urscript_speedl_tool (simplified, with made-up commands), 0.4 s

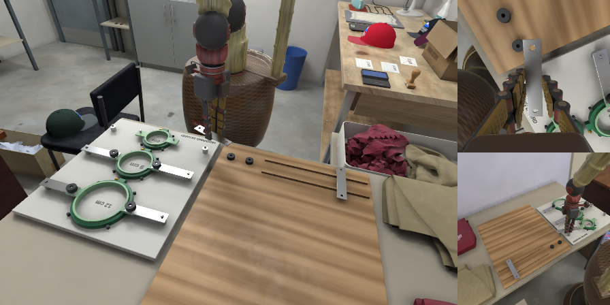R -27 453 641, 1 100 -1, -63 0 -77, 25. Base. Camera 559, 3 64 77, 100 -4 0

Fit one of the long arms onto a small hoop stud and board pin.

speedl(in_tool([-0.147, 0.051, 0.071, 0.00, 0.00, -0.78]), a=5)
rq_move(255)
set_base([0.000, 0.000, 0.000])
